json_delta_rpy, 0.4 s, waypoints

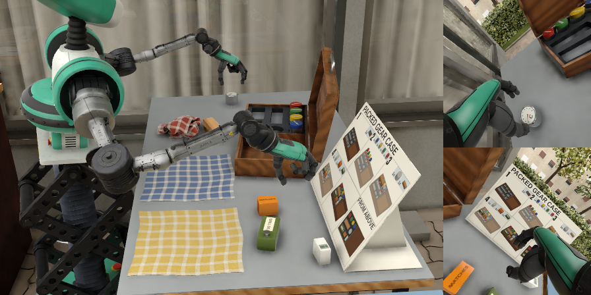R 515 -556 971, 16 -2 -99, 98 -15 16, 47, tips 15 16 125, 24 78 126, 7 79 126, -10 40 66, -22 39 59. L 654 307 920, 4 -2 -100, -96 27 -5, 67, tips 15 -6 124, 24 -88 125, 6 -88 125, -10 -41 66, -22 -39 59. Base. Camera -50 -1663 1702, 28 84 -46, 94 -33 -3

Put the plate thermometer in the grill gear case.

{"right": {"position": {"x": -12.3, "y": -140.5, "z": -19.7}, "rotation": {"roll": -0.5, "pitch": -0.1, "yaw": 1.5}, "thumb": {"thumb_x": -0.1, "thumb_y": 0.3, "thumb_z": 0.0}, "index": {"index_x": 0.0, "index_y": -0.2, "index_z": 0.0}, "middle": {"middle_x": 0.0, "middle_y": -1.0, "middle_z": 0.0}, "ring": {"ring_x": 0.0, "ring_y": 0.0, "ring_z": -0.3}, "little": {"little_x": 0.3, "little_y": 0.2, "little_z": -0.2}}, "left": {"position": {"x": 1.3, "y": -0.6, "z": -9.1}, "rotation": {"roll": -0.2, "pitch": 0.0, "yaw": 0.0}, "grip": 0.71, "thumb": {"thumb_x": 0.0, "thumb_y": 1.0, "thumb_z": 0.0}, "index": {"index_x": 0.0, "index_y": -0.2, "index_z": 0.0}, "middle": {"middle_x": 0.0, "middle_y": -0.2, "middle_z": 0.0}, "ring": {"ring_x": 0.0, "ring_y": 0.0, "ring_z": 0.1}, "little": {"little_x": 0.2, "little_y": 0.0, "little_z": 0.1}}}
